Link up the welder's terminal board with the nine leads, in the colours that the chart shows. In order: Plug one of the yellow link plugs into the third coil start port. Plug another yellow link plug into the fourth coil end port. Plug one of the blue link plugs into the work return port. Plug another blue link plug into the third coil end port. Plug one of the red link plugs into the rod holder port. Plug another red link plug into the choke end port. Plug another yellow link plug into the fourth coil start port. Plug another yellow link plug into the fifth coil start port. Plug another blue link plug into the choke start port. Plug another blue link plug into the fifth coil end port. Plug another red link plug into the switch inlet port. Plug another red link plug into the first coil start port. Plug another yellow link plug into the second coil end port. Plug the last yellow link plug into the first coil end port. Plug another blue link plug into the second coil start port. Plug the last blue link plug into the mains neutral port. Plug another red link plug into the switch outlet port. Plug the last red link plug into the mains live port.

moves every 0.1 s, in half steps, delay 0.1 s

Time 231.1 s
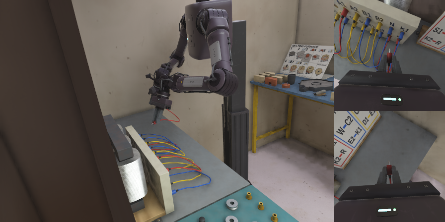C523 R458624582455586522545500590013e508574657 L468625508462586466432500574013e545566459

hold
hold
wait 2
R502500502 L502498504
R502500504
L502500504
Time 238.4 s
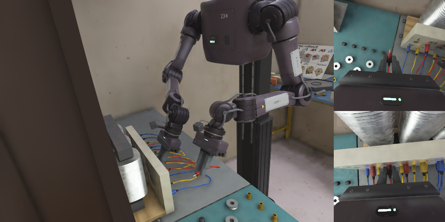C523 R474637435455586478458500591013e497573536 L511625401459587472444500583013e614585456

hold
R502502504500500500510
R502502504500498500509
hold
hold
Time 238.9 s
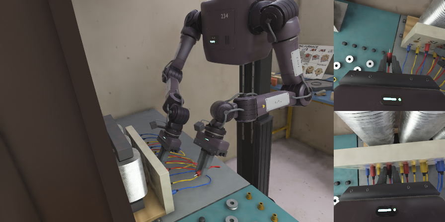C523 R474638435454586478457501590019e497573536 L512625401459587472444500583013e614585456

R504496504 L500498504
R512480510 L490500512500504500500
R521464517500502500500 L481502523500506500500
R525452537500504498500 L469504535500508500500
R522452561502506500500 L461506541500510500500
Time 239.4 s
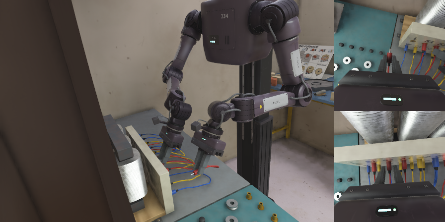C523 R478632438455586478458501591022e497574538 L508626404458587473447500585013e614585455

R509466584502508500500 L455508545500510500500
R495484596500510500500 L453510547500510500500
R489494602500512500500 L453516542500510502500
R489496598500512500500 L457526533500510500500
R491496586500510500500 L469532519500506500500
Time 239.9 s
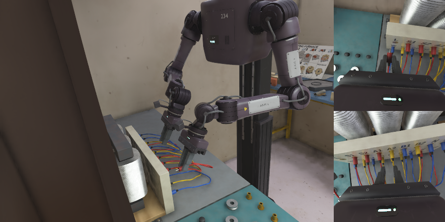C523 R478626462453587483466501594022e498578559 L496630416455587478455500589013e608585450

R492496570500508500500 L478532507
R496498550 L488526500500502502500
R499498530502504502500 L494516500
R501498516 L498508500
R500500508
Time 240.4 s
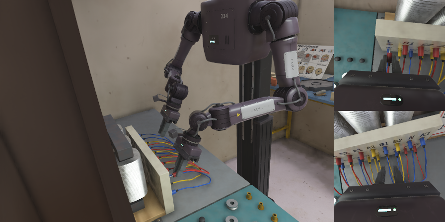C523 R476625476452587485471500596022e499576574 L491637417454586479457500590013e604585446

R500500504 L502500500
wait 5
R502498500 L502498500
hold
hold
hold
L498500498500500498500
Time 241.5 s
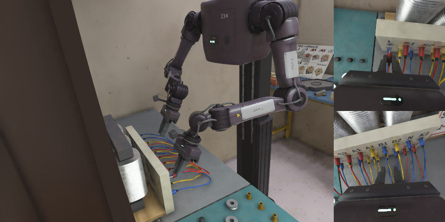C523 R476625477452587486471500596022e499576575 L491637417454586479457500590013e604585446

L494500496
L492498494
L490498494
L488498494
L486498494
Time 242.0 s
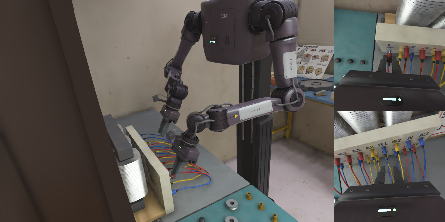C523 R476625477452587486471500596022e499576574 L488638415455587479457500590013e601585446

L480494491
L472492487
L474492487
L476492489
L482492491
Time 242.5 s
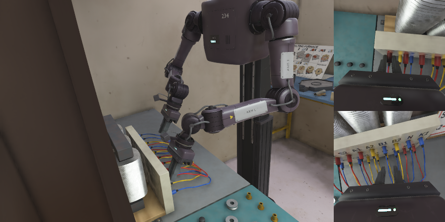C523 R476625477452586486471500596022e499576574 L485638414457588480458500591013e595585445

L484492491
L496496496
L508498502
L510498504
hold
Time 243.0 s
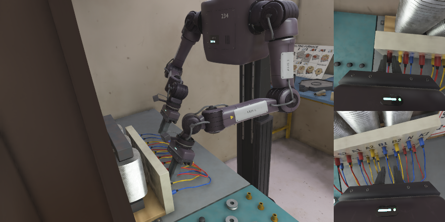C523 R476626477452587486471500596022e499576574 L485638414456587479458500591013e597585445

hold
hold
L506498504498500500510
L508498504500500500509
hold
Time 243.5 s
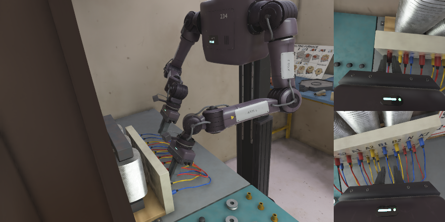C523 R476625477452587486471500596022e498576575 L485638414455587478458501591013e599585445

hold
hold
hold
R502500500 L500496502
R510498498500498500500 L508482506
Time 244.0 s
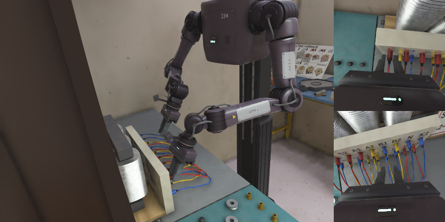C523 R476625477452587486471500596022e499576575 L486638414455587479458500591022e599585445

R520494497500496500500 L522466511
R532490497498492500500 L543452521
R542488495498490500500 L559446528
R544486493500490500500 L571454534
R544486491500490500500 L577468536
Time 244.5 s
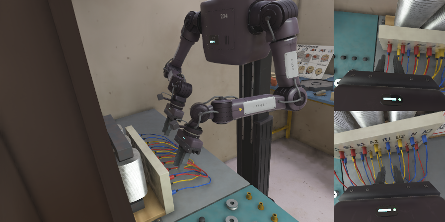C523 R482624476453587483466500594022e498576575 L494628418455587479458500591022e607586450

R540490491500492500500 L573476534
R534492493500492500500 L563482528
R524494495500494500500 L545488523
R516494497500496500500 L528492515
R510496500 L516496509
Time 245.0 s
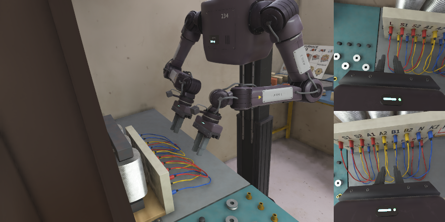C523 R492621473454586479459500591022e497576573 L512621427455587479458500591022e624582457

L510498506
hold
L502498502
hold
hold
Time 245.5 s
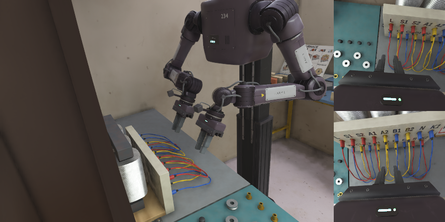C523 R493621473455587479458500591022e497576572 L515621428455587479458500591022e627581457

hold
hold
hold
hold
hold
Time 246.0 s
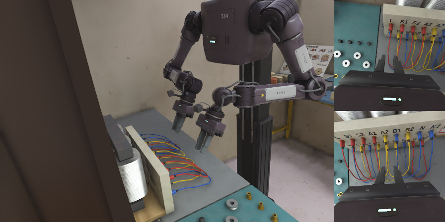C523 R493621473455587479458500591022e497576572 L515621428455587479458500591022e627581457

done
